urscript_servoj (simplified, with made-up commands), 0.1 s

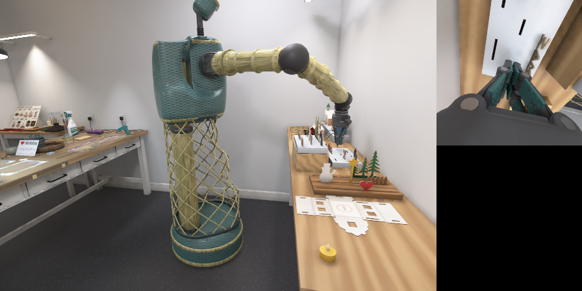R joints 86 74 70 97 88 64 146, 666 -557 82, 3 4 -100, -84 54 0, 2. Torso joints 785. Base. Camera -343 -1543 434, 28 92 -27, 95 -31 -5
servoj([1.4995, 1.2934, 1.2225, 1.6939, 1.5274, 1.1182, 2.5446])
rq_move(250)
set_torso([0.785])
set_base([0.000, 0.000, 0.0000])

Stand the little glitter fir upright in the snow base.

servoj([1.4699, 1.3435, 1.2385, 1.6913, 1.6292, 0.9875, 2.4400])
rq_move(255)
